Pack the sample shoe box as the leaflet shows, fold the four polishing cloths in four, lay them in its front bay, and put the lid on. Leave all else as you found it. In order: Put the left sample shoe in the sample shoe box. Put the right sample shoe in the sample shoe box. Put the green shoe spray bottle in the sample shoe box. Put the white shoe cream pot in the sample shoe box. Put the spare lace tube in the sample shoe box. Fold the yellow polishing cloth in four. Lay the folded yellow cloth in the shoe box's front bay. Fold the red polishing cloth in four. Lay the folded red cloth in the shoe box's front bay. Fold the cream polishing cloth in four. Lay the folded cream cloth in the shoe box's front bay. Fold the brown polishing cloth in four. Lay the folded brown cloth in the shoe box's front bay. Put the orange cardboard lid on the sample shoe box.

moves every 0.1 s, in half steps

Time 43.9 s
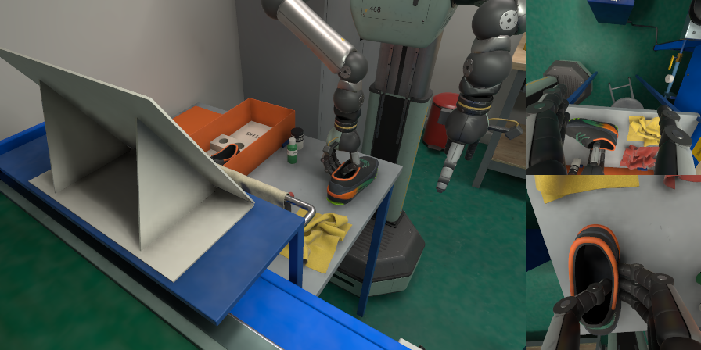C538 R549661460500600500419500558005t500490641i523512645m500513645r477513645e507551509 L599623411500600501442501418126t500576645i523426647m500426647r477426647e665523432

Rt500523487m500485495r500486495
Rm500485494
Ri500486494r500485494
hold
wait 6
R501490503
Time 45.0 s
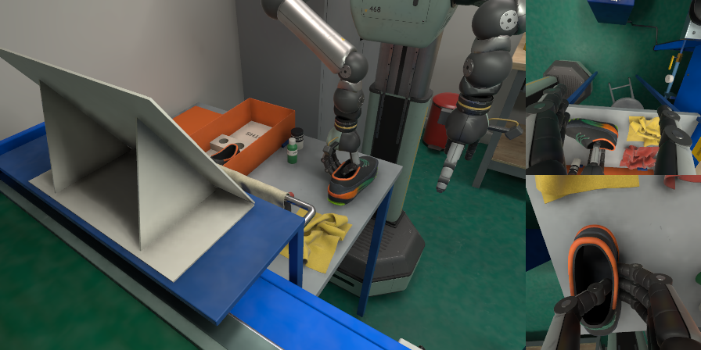C538 R549660460500600500419500558004t500491641i523512645m500512645r477513645e507551509 L599623411500600501442501418126t500576645i523426647m500426647r477426647e665523432

R501480503
R502470501
R501464503
R501454503499500497500
R501450503
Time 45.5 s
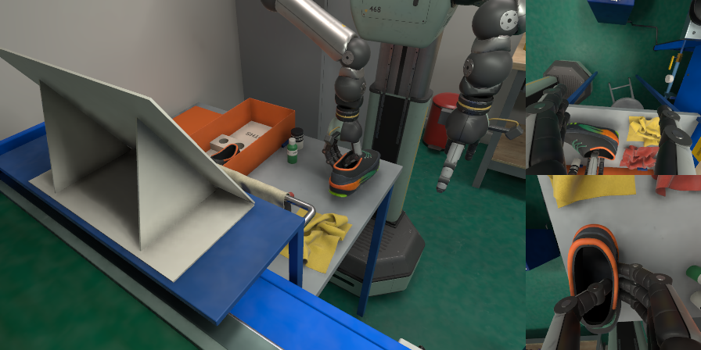C538 R549651460500600499419501558004t500491641i523512645m500512645r477513645e505546510 L599623411500600501442501418126t500576645i523426647m500426647r477426647e665523432

R500450504501502498500
R498452504500504500500
R496452503500506500500
R495450504500508500500
R493452505501508498500e496470507
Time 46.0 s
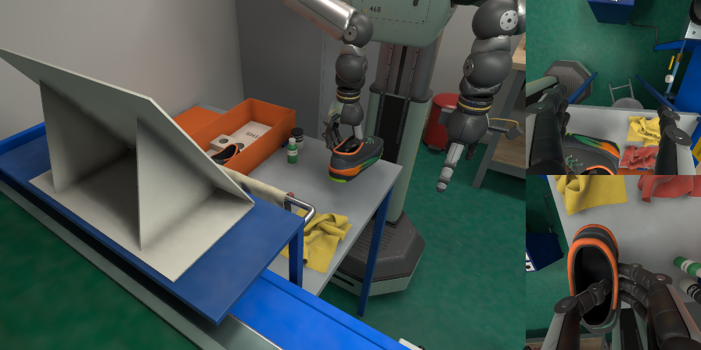C538 R548639460500600499422500562004t500491641i523512645m500512645r477513645e503538512 L599623411500600501442501418126t500576645i523426647m500426647r477426647e665523432

R491452504501508498500e497458510
R488452505500506500500e502452510
R487452507500506500500e499460511
R487456507501508498500e496470512
R488462505501506498500e494480511
